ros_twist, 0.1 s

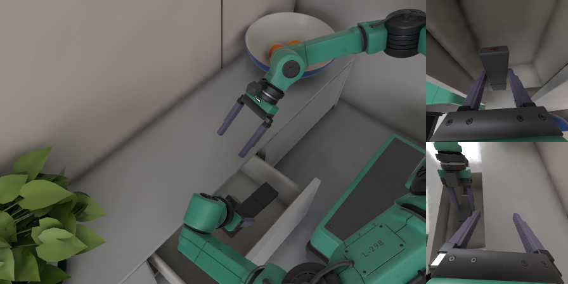R 493 193 335, 12 68 -72, 98 -17 0, 76. L 380 279 209, -4 -54 -84, 100 -7 -1, 47. Camera 154 607 1069, 41 -42 -81, -73 -68 -2

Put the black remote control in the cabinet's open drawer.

right_twist: {linear: {x: 0.000, y: 0.000, z: 0.000}, angular: {x: 0.00, y: 0.00, z: 0.00}}
right_gripper: {position: 0.076}
left_twist: {linear: {x: -0.001, y: -0.001, z: -0.206}, angular: {x: 0.00, y: 0.00, z: 0.00}}
left_gripper: {position: 0.037}
